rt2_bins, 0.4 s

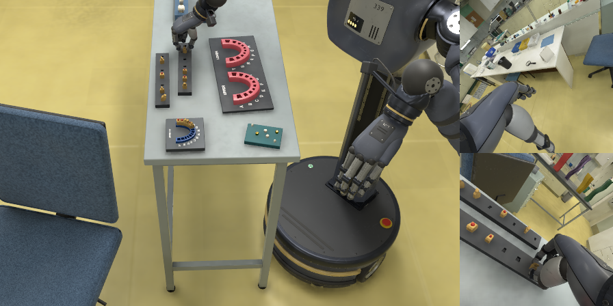R 298 -540 30, 0 0 -100, 77 -64 0, 1, tips 15 35 124, 16 58 125, 6 44 71, -10 40 63, -21 39 57. L 534 298 334, 0 0 -100, -100 0 0, 96, tips 15 12 123, 21 -106 124, 4 -106 125, -13 -107 122, -28 -104 102. Base. Camera 1223 611 1178, -47 -46 -75, -73 69 3

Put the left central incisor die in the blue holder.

0 128 128 137 128 128 128 255 128 126 129 127 130 129 128 128 125 128 128 125 128 128 126 128 128 128 128 128 128 0 128 128 128 128 128 128 128 128 128 128 128 128 128 128 128 128 128 128
